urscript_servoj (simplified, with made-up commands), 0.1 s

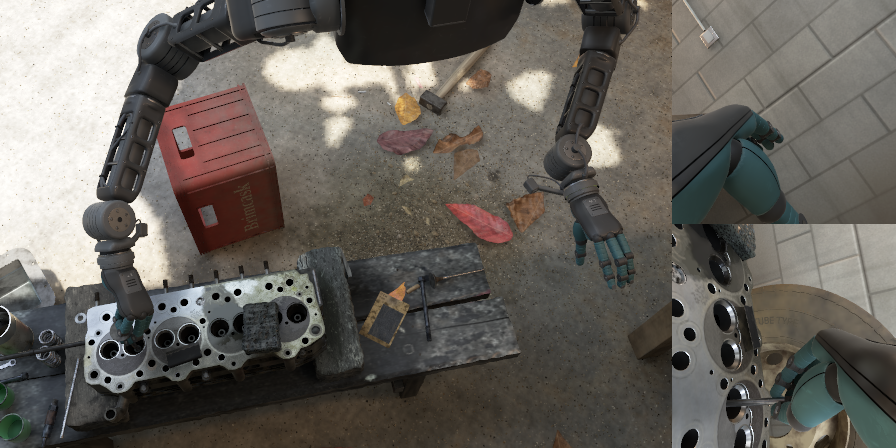R joints -39 38 35 96 88 -30 -95, 374 -636 215, 44 -46 -77, 81 57 12, 2, tips 15 37 124, 24 55 125, 6 53 124, -10 41 59. L joints -28 37 -19 125 -62 -38 87, 449 251 279, 70 5 -71, -71 -5 -70, 96, tips 15 12 123, 21 -106 124, 4 -106 125, -13 -107 122. Torso joints 116. Base. Camera 838 -327 1432, -45 9 -89, 20 98 0
right: servoj([-0.6818, 0.6550, 0.6050, 1.6720, 1.5357, -0.5173, -1.6513])
right: rq_move(250)
right: set_thumb([0.015, 0.037, 0.124])
right: set_index([0.024, 0.055, 0.125])
right: set_middle([0.006, 0.053, 0.124])
right: set_ring([-0.010, 0.041, 0.059])
left: servoj([-0.4831, 0.6374, -0.3238, 2.1822, -1.0850, -0.6577, 1.5252])
left: rq_move(0)
left: set_thumb([0.015, 0.012, 0.123])
left: set_index([0.021, -0.106, 0.124])
left: set_middle([0.004, -0.106, 0.125])
left: set_ring([-0.013, -0.107, 0.122])
set_torso([0.116])
set_base([0.000, 0.000, 0.0000])

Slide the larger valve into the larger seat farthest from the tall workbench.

right: servoj([-0.6539, 0.6409, 0.5835, 1.6371, 1.5543, -0.5141, -1.7002])
right: rq_move(247)
right: set_thumb([0.015, 0.036, 0.124])
right: set_index([0.024, 0.056, 0.125])
right: set_ring([-0.010, 0.042, 0.059])
